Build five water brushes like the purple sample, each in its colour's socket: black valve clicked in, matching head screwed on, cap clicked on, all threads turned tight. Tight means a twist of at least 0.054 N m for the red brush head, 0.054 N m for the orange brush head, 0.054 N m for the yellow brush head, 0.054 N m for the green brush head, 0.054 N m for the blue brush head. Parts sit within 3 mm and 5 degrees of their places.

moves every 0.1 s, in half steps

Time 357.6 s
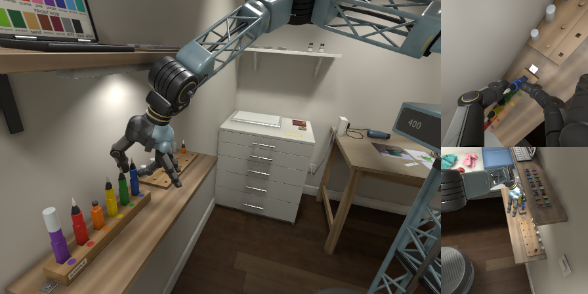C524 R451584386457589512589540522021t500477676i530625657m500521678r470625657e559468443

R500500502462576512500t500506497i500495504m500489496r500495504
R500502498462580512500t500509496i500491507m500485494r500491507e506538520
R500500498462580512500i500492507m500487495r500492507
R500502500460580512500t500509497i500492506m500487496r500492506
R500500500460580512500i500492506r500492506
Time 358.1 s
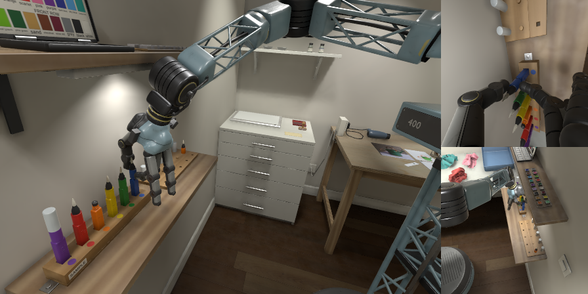C524 R451584386456589512574543449018t500478675i530616665m500519677r470616665e561476448

R500500500460580512500i500493505r500493505
R500500500464574510500t500504499i500499500m500494498r500499500
R500502500470562508500t500499500i500505496m500500499r500505496e504536512
R498500500486530504500i500506496m500501500r500506496
R500500500508486500500t500498500m500501500
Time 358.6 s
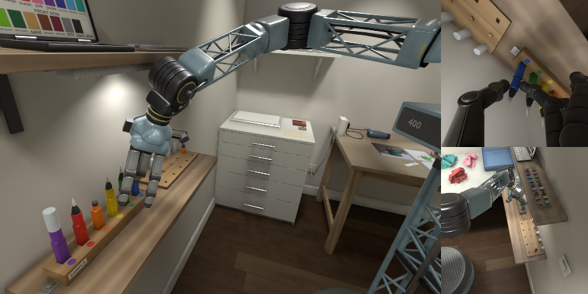C524 R451585386457589512531527409019t500478675i530614665m500520677r470614665e562485451

R500498500526450494500t500498500m500502500
R500500498536428490500t500498500m500502500
R500500498540420488500t500498500e494462484
R500498500540418488500
R502498502538418488500
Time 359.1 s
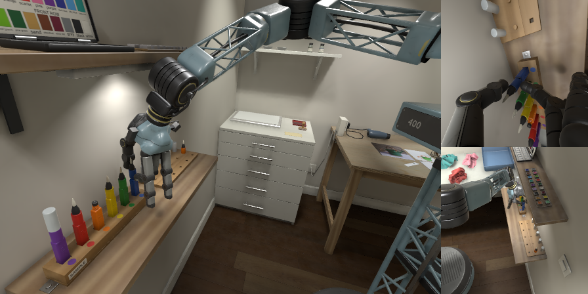C524 R451585386456589513576544451024t500475675i530616665m500522677r470616665e560476448

R500498500538418488500i500501499r500501499
R500500500540420488500t500499500i500505496m500501500r500505496e494468482
R500500500538424490500t500502500i500509492m500500501r500509492
R500500500532434490500t500504500m500497501
R500500500522454494500
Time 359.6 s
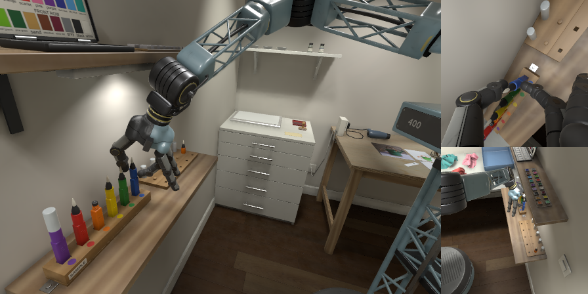C524 R451584386456589512588540524023t500476675i530621660m500522678r470621660e559467443

R500500498502496500500t500504500m500495500
R500500500482536504500t500501500i500503497m500496499r500503497
R502500502468564508500t500504498i500501499m500491496r500501499e506530518
R500500500462576510500t500508497i500496503m500486494r500496503
R500502500462580512500t500509496i500493505r500493505
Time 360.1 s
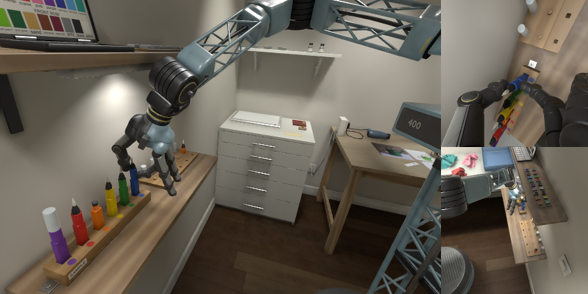C524 R451585386457589512589544492019t500477676i530619662m500519677r470619662e560471445

R498500500462580512500t500510497i500493506m500487496r500493506e504538518
R500500500462580512500i500496503r500496503
R500500500460582512500i500498501r500498501
R500500500460580512500t500508497m500488496
R500500500466572512500t500503499i500499500m500494498r500499500
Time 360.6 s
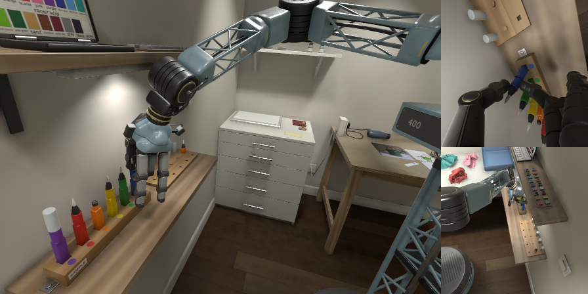C524 R451584386457589512559538429018t500479675i530609669m500520678r470609669e561480450

R500500500472560510500t500499500i500502499m500500499r500502499e506536514
R500500498488526504500t500498500i500501499m500501500r500501499
R500502498508484498500t500498500i500501500m500501500r500501500
R500498500526446494500t500498500m500501500
R500498500536426490500t500497500i500501500m500503500
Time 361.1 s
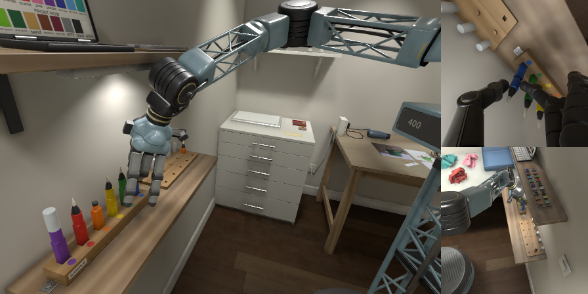C524 R451585386456589512546534418022t500476675i530610669m500521678r470610669e562482450

R500500500540418488500t500497500
R500500500540418488500t500498500e494460482
R500500500540420488500i500506495r500506496
R502498500540420488500i500510492m500501500r500509493e496466484
R500498500540420488500i500509493r500511491
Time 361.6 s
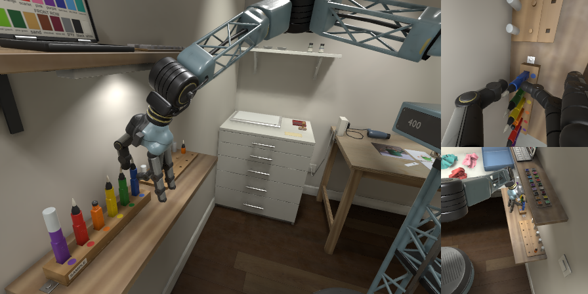C524 R451585386456589513585546475027t500474676i530610669m500524678r470613667e560471445

R500500500536424488500t500502500i500514488m500498500r500511491
R500500502532434490500t500504500i500512490m500496500
R500500500524450494500
R500500500512474496500t500504500m500496500
R500498500504492498500t500499500m500499500
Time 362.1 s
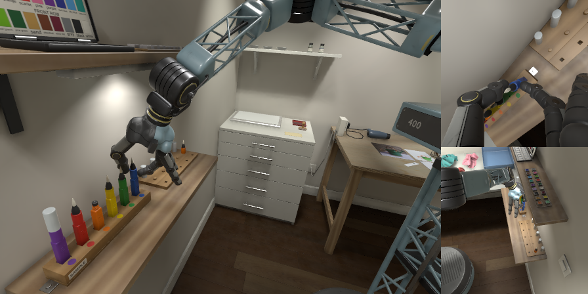C524 R451585386456589512585537538021t500477676i530621660m500521678r470623658e559465442

Rt500503499i500502498m500494498r500499500
Rt500506498i500497502m500490496r500496504
Rt500508497i500493505m500488495r500492507
Rt500509497i500492506m500488496r500492506
Ri500495504r500492506
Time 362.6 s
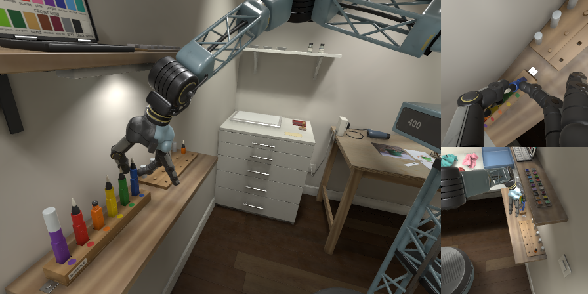C524 R451585386457589513585536538018t500478675i530611668m500519677r470616664e559465442

R500500498490516504500i500498501r500493505e504512510
R500498498480538506500m500488496r500492505
R500500500470560510500i500500499m500487496
R498500498464572512500i500502499r500495503e504534518
R500500498462578512500r500495503
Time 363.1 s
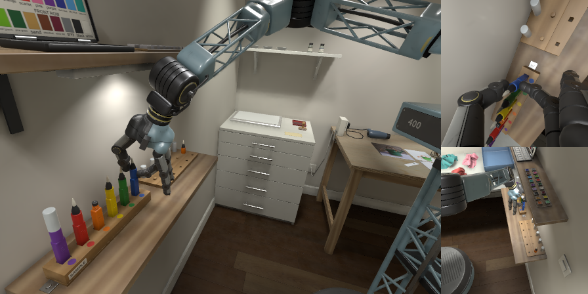C524 R451584386456589512590544498018t500478675i530604673m500519677r470606671e560470445

R500500500460580512500t500509497r500495503
R498500500460580512500
R500502498460580512500e506544520
R500500500462580512500
R500500502464578512500t500505498m500492497
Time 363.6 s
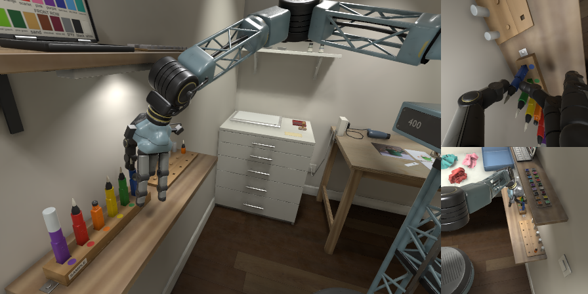C524 R451584386456589512558538428018t500478675i530607671m500519677r470601674e561480449

R500500500468568510500t500501500i500499500m500499500
R500500498480542506500t500499500i500499500m500501500r500501500
R500502500500498500500t500498500i500501500m500501500
R500500500520460496500t500498500i500504498m500501500
R500498500532434492500t500498500m500501500r500499500e496468488
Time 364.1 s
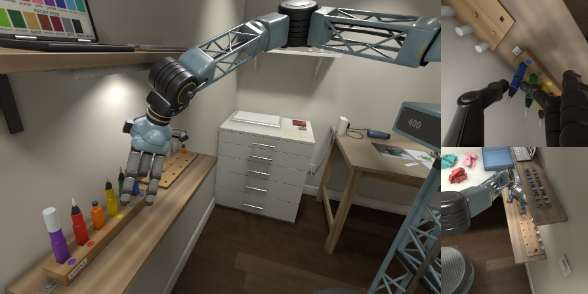C524 R451585386456589512536530412020t500477676i530604673m500520678r470603674e562482450

R500500498538424490500t500497500m500503500r500500499
R500500500540420488500r500500499
R502500500540420488500r500501500e494466484
R500498500538420488500i500508495r500510494
R500498500538420488500i500511492m500501500r500514491
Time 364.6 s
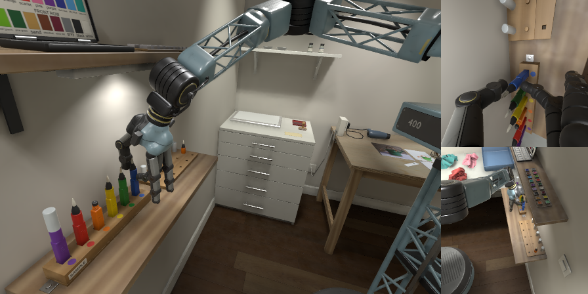C524 R451585386456589512583545467026t500474676i530607671m500523678r470603673e560473446

R500498500540420488500i500517487m500500501r500519485
R500500500536428490500t500504500m500496500
R500500502528442492500r500512490e498482490
R500500502510480496500t500504500m500495500
R500500500490522502500t500501500m500499500
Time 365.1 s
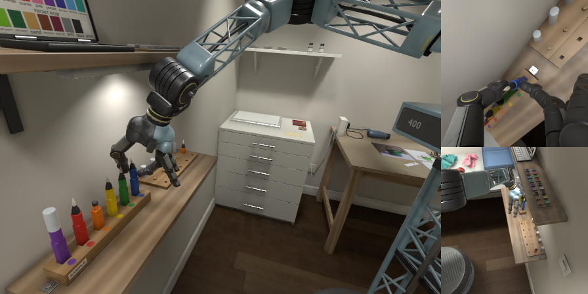C524 R451585386456589512587538532021t500476676i530623659m500521678r470621660e559467442

R500500498472556508500t500502499i500501499m500495498r500503497
R500500500464572512500t500506498i500497502m500490496r500498501e506532520
R500500500460578512500t500509497i500493506m500485495r500494505
R500500500460580512500i500491507r500492506
R500500500462580512500t500510497i500493505r500494505
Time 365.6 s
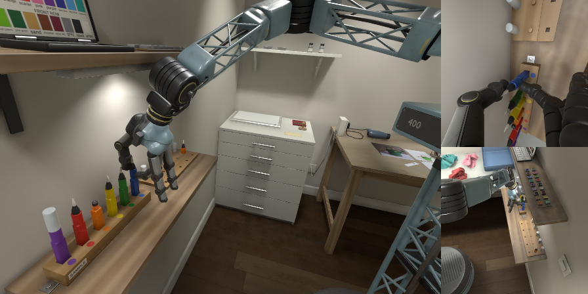C524 R451584386456589512585545474019t500477676i530616664m500519677r470616665e560473447

R500500500462580512500i500494504r500495503e506540518
R500500498460580512500i500494504m500487495r500498501
R500502500462576510500t500505498i500497502m500492497
R500502500468566510500t500500499i500502499m500499500
R500500500480542506500t500498500m500501500r500499501
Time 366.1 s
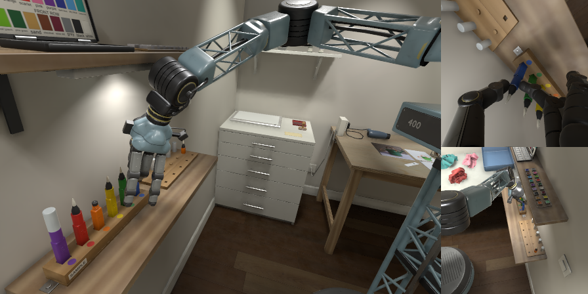C524 R451584386456589512537530412018t500478675i530609669m500519678r470609669e562483450

R500502500500500500500i500503498
R500500500520460494500t500498501m500501500r500500501
R500500498532434492500t500498500m500501500r500502499e494472488
R500500498538424490500t500496500i500503498m500503500
R500498502540420490500m500503500
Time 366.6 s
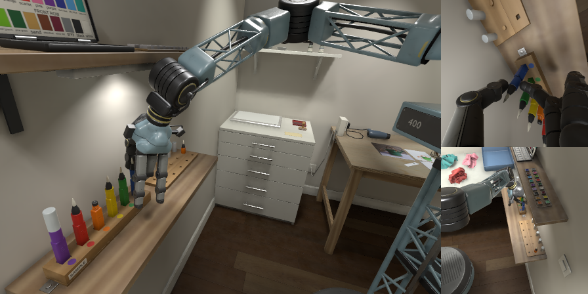C524 R451585386456589512563540433023t500475676i530610669m500521678r470610669e561478449

R500498502540420488500t500498500
R502498500538420488500t500500501i500505496m500502500r500507495e496466484
R500500498538420488500t500501500i500505496r500509493
R502500500538420488500i500511490m500499500r500513489
R500498500536428490500t500504500m500495500
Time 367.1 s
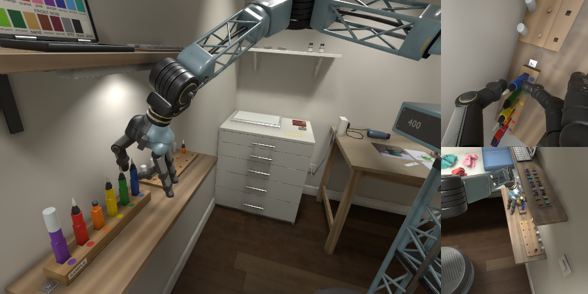C524 R451585386456589512590544506028t500473676i530615665m500524678r470618663e559469444

R500498500530442492500t500505500e496478486
R500500500510480496500t500505500i500507494m500495500
R500500500488522502500t500505500m500499500
R500500500472556508500t500502499i500505496m500495498r500500501
R500500500464572510500t500505498i500499500m500489496r500494505e506532520
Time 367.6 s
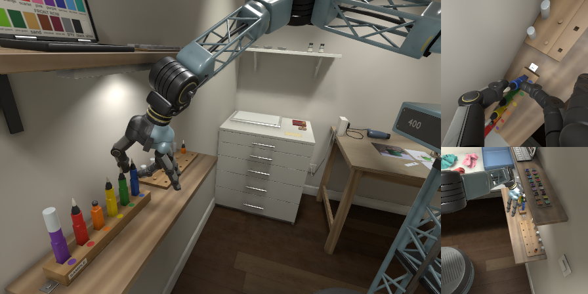C524 R451584386456589512590542513020t500477676i530623658m500521678r470625657e559468443

R500502500462578512500t500508497i500493506m500484494r500493506
R500502500462580512500i500492506r500490508
R500500500462580512500t500510496i500492506r500493505e506536518
R500500500460580512500i500492506r500495503
R500500500460580512500i500492505r500498501
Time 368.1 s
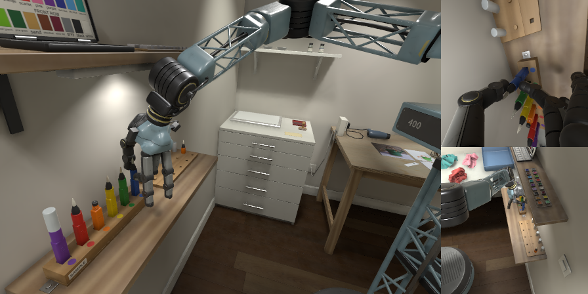C524 R451585386456589512572543446018t500478676i530614665m500519677r470609670e561477448

R500500500462576512500t500505498i500496502m500492497r500502499e506544518
R500502500468568510500t500501500i500503498m500498500r500505497
R500502500480542506500t500499501i500506496m500501500
R500502498500500500500t500498501
R500500498520460494500t500498500m500501500
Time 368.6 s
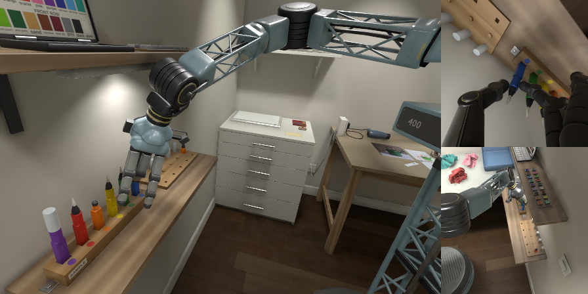C524 R451585386456589512533528410020t500477676i530614666m500520678r470609670e562484451

R500498500532434492500t500498500m500501500
R500498500538424490500t500496500m500503500
R500498502540420490500m500503500e494460482
R500500500540420488500
R500500500540420488500t500500499i500505496m500502500r500507495e496468484
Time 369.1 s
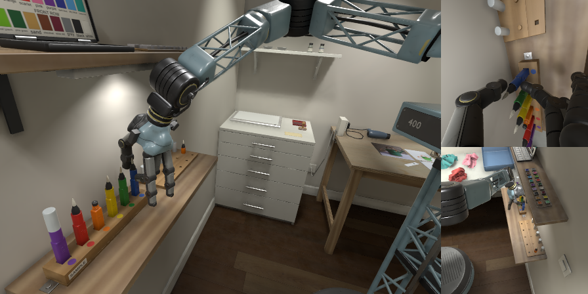C524 R451585386456589513580545460027t500473676i530614665m500523678r470610669e560474447

R500498500538420488500i500507494r500511492
R502500500538420488500t500502500i500510492m500499500r500514488
R500498500534428490500t500504500m500496500
R500500500530442492500
R500500500510480496500t500505500m500496500e498496496
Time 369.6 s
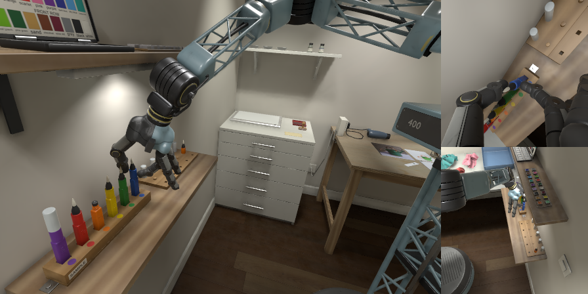C524 R451585386456589512587539530022t500476676i530625657m500521678r470619662e559466442

R500500500490522502500t500505500m500496500
R500500502472556508500t500502499i500499501m500496499r500505495
R500500500464572510500t500505498i500496504m500490496r500502498e504532518
R500502498460578512500t500508497i500493506m500485494r500498502
R500502500460580512500t500509497i500491507r500495504
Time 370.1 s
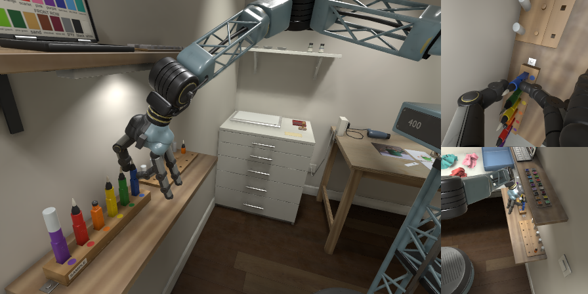C524 R451585386457589512589545490019t500477676i530623658m500520678r470618663e560472445

R500500500462580512500t500510496i500490508r500494504
R500500500462580512500i500493505r500494504e504538516
R498500498462580512500i500496502r500494504
R500502500462576510500t500505498i500499501m500492497r500498502
R500500500468566510500t500501500i500502499m500499500r500502499e506540516
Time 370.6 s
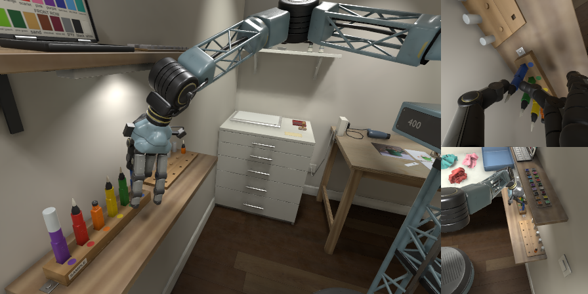C524 R451585386456589512547534418017t500479675i530609669m500519677r470609669e561481449

R500500500480542506500t500499501i500503498m500501500
R500500500500500500500t500498501
R500500500520462496500t500498500m500501500r500501499
R500500498532434492500t500498500m500501500
R500500500538422490500t500497500m500503500
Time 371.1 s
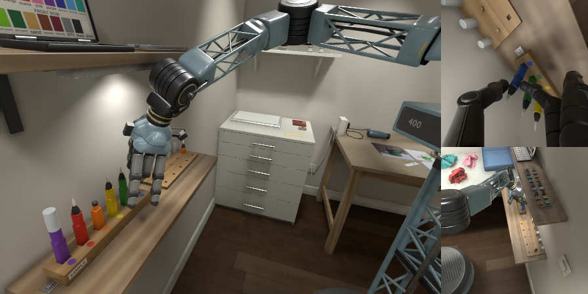C524 R451585386456589512552536423022t500476676i530608670m500521677r470612667e561480449

R500498502540420488500t500497500
R502498500540420488500e496464484
R500498498538420488500t500499500i500508495r500505497
R500500500538420488500i500506496r500508494
R500500502538422488500t500501500i500516487m500500501r500511491
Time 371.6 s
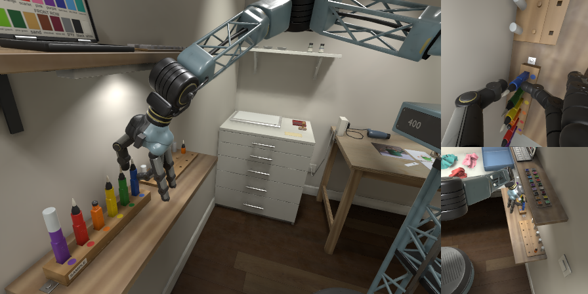C524 R451585386456589512589545490027t500473676i530612667m500523677r470617664e560470445

R500500500536428490500t500505500m500497501
R500498500530440492500m500496501e498478488
R500500500518462494500t500505500m500495500
Rt500501500m500497499
R500500500t500504498i500502498m500492497r500498501
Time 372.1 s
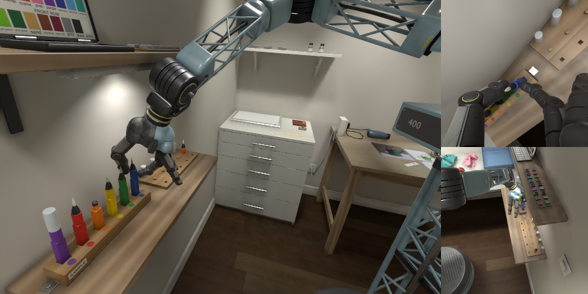C524 R451585386456589512585537537021t500477676i530621660m500521679r470624657e559466442

Rt500507497i500498502m500487495r500494505
Rt500509496i500494505m500486494r500492506
Rt500509497i500492506m500485495r500492506
Rt500509497i500491506m500486495r500492506
R500498500496506502500i500493505r500492505
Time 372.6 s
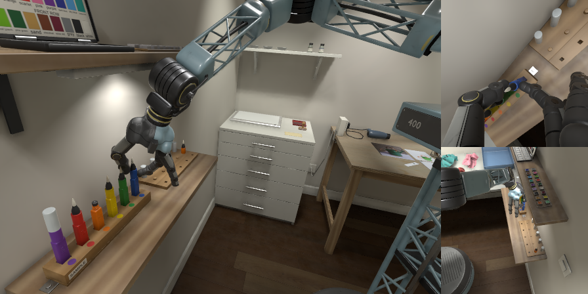C524 R451585386457589512585537537018t500478675i530612667m500519678r470615665e559466442

R500498500488526504500i500493505r500492505
R500500502478548508500i500492505r500492505
R498500500468566510500i500495503r500492505e504528516
R498500500462576512500i500499500r500492505
R500500500460580512500i500498501r500492504
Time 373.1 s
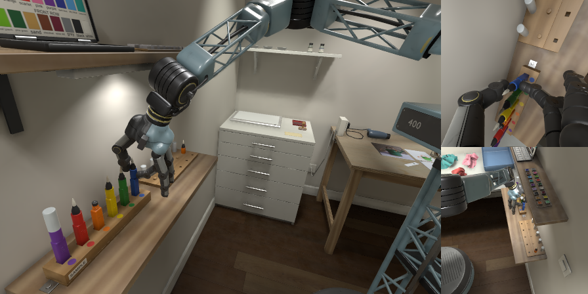C524 R451585386457589512590544498018t500478676i530604673m500519678r470604671e560470445

R500502500462580512500i500497501r500492504e506538520
R500502500462580512500i500496502
R498502500460580512500i500496502
R498500500462580512500t500508497i500497502m500488496
R500500500466572512500t500503499i500499500m500495499r500501500
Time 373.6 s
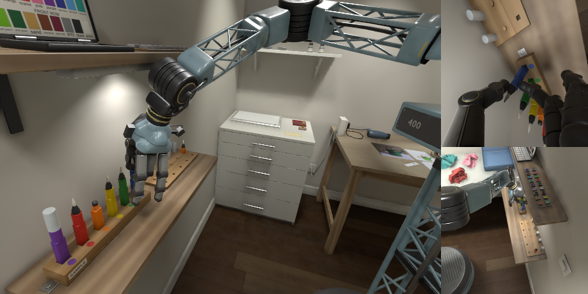C524 R451585386457589512552536423018t500478676i530600674m500519678r470595676e561479449

R500502500472558510500t500499500i500502499m500501500r500501499e506534514
R500500500490520504500
R500500500510478498500t500498500m500501500
R500500498528444492500t500498500m500501500
R502500498536426490500t500497500m500502500
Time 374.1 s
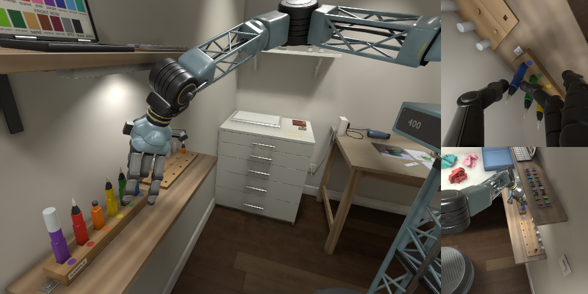C524 R451585386456589512547534418021t500476676i530602673m500521678r470596675e561481450

R500498500540418488500t500497500m500503500e494462484
R500500502540418488500
R500500500540420488500t500499500i500505497r500507497
R500500500540420488500i500512493r500513493
R500498500540420488500i500514490r500515491e496468482
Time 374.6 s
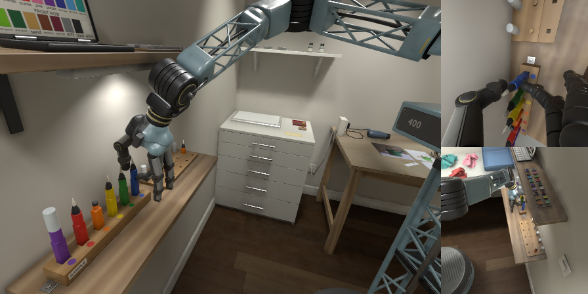C524 R451585386456589513588545484027t500474676i530606671m500524678r470602673e559471445

R500498502536424490500t500503500i500518486m500497500r500523484
R500498500532434490500t500505500m500495500r500518487
R500498498518462494500
R500500498498506500500t500505500m500495500
R502502502478544506500t500501500m500497499
